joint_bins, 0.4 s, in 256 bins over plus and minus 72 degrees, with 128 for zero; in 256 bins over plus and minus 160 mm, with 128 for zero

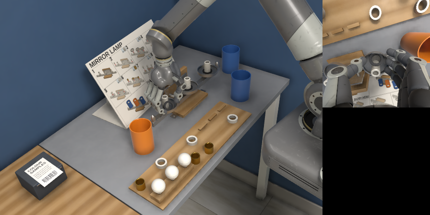R joints -1 36 14 102 -25 51 -73, 600 118 117, 0 1 -100, 17 99 1, 53, tips 0 -39 176, 30 36 178, 0 37 178, -30 36 178. Torso joints 814. Base. Camera -240 796 948, 62 -48 -62, -66 -74 -9

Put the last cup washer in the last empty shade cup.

128 128 128 128 128 128 128 67 128 133 128 128 124 128 128 123 128 128 123 128 128 128 128 128
